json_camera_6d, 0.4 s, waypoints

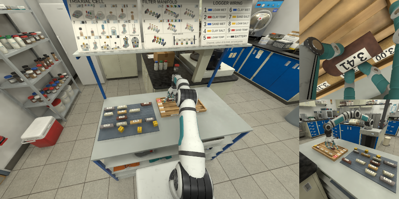R 238 -9 1063, 0 74 68, -17 -67 73, 32, tips 0 -26 146, 89 -29 145, 13 19 145, -13 19 146, -90 -29 145. Base. Camera 1664, 0 -73 -68
{"arm": {"position": [0.238, -0.009, 1.063], "rotation": [-0.986, 0.117, -0.122, -0.169, -0.667, 0.726], "gripper": 0.032, "thumb": [0.000, -0.026, 0.146], "index": [0.089, -0.029, 0.145], "middle": [0.013, 0.019, 0.145], "ring": [-0.013, 0.019, 0.146], "little": [-0.090, -0.029, 0.145]}, "base": [0.000, 0.000, 0.000]}

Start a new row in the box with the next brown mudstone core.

{"arm": {"position": [0.237, 0.017, 1.087], "rotation": [-0.986, 0.113, -0.125, -0.169, -0.642, 0.748], "gripper": 0.017, "thumb": [0.000, -0.002, 0.132], "index": [0.089, -0.029, 0.145], "middle": [0.012, 0.000, 0.137], "ring": [-0.011, -0.001, 0.137], "little": [-0.089, -0.029, 0.145]}, "base": [0.000, 0.000, 0.000]}
